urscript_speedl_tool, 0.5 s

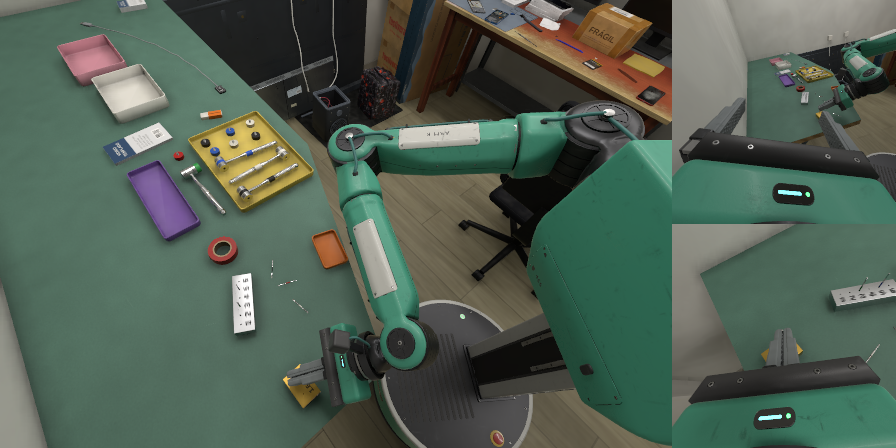R -30 584 59, -81 57 -16, -20 -1 98, 1. L -35 357 -272, -42 13 90, 87 33 36, 110. Camera 1524, 5 84 53, 100 -6 0

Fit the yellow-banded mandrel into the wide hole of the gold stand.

speedl(in_tool([-0.009, -0.002, 0.002, 0.00, 0.00, 0.00]), a=5) # right
rq_move(255) # right
speedl(in_tool([0.000, 0.000, 0.000, 0.00, 0.00, 0.00]), a=5) # left
rq_move(0) # left
